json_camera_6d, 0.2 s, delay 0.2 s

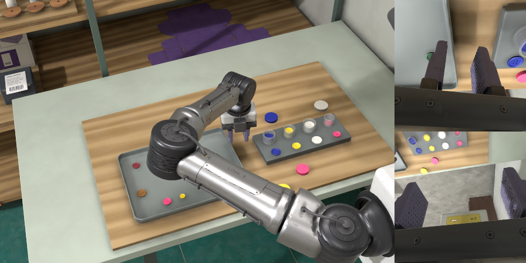R 377 -367 1271, 5 70 71, 95 -26 19, 94. L 116 9 1447, 6 70 71, 100 -9 2, 33. Base. Camera 1949, -5 -70 -71
{"right": {"position": [0.377, -0.367, 1.271], "rotation": [-0.322, -0.661, 0.678, 0.945, -0.263, 0.192], "gripper": 0.094}, "left": {"position": [0.116, 0.009, 1.447], "rotation": [-0.078, -0.706, 0.704, 0.995, -0.095, 0.015], "gripper": 0.033}, "base": [0.000, 0.000, 0.000]}

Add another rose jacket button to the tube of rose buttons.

{"right": {"position": [0.377, -0.367, 1.271], "rotation": [-0.322, -0.661, 0.678, 0.945, -0.264, 0.191], "gripper": 0.094}, "left": {"position": [0.023, 0.038, 1.433], "rotation": [-0.050, -0.710, 0.702, 0.997, -0.074, -0.004], "gripper": 0.033}, "base": [0.000, 0.000, 0.000]}
